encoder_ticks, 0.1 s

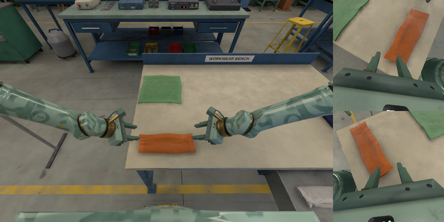R joints 102 40 -146 114 -10 -12 87, 421 -132 899, 29 59 -75, 94 -31 12, 47. L joints 104 40 -148 116 -5 -15 85, 416 137 899, 31 -57 -76, -94 -32 -14, 45. Torso joints 388. Base. Head 0 52. Camera 125 0 1418, 62 0 -78, 0 -100 0
3211,2509,388,3345,1937,1911,3037,47,3229,2504,368,3369,1989,1874,3012,45,388,0,0,2048,2047,2634

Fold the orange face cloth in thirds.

3231,2473,382,3374,2170,1833,2974,47,3246,2470,366,3394,2174,1801,2993,48,387,0,0,2048,2047,2634
